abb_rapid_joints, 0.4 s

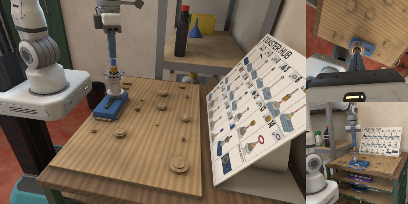R joints 17 -4 120 0 64 135, 405 -106 1055, 0 0 -100, 46 -89 0, 2. Torso joints 431. Camera 618 -668 1241, -11 84 -52, 99 16 4
MoveAbsJ [17.1,-4.0,119.5,0.0,64.3,135.3], vmax, fine, tool0;
g_MoveTo 2.1;
Set_torso [431.5];

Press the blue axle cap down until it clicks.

MoveAbsJ [17.1,-3.8,120.1,0.0,63.4,135.3], vmax, fine, tool0;
g_MoveTo 6.0;
